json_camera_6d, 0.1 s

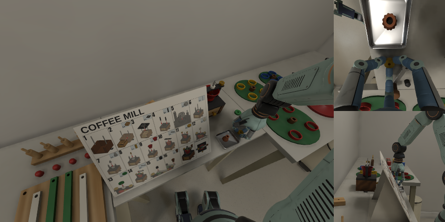R 353 100 600, 0 62 79, 15 -78 61, 19, tips 0 -17 146, 15 9 146, -16 9 146. Camera 557, 0 -61 -79
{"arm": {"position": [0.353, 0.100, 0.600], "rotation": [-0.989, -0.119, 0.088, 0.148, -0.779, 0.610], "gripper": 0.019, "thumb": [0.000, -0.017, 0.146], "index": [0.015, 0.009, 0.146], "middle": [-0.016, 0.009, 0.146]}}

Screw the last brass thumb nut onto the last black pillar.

{"arm": {"position": [0.350, 0.082, 0.584], "rotation": [-0.998, -0.053, 0.037, 0.065, -0.786, 0.615], "gripper": 0.004, "thumb": [0.000, -0.010, 0.143], "index": [0.007, 0.004, 0.142], "middle": [-0.006, 0.003, 0.141]}}
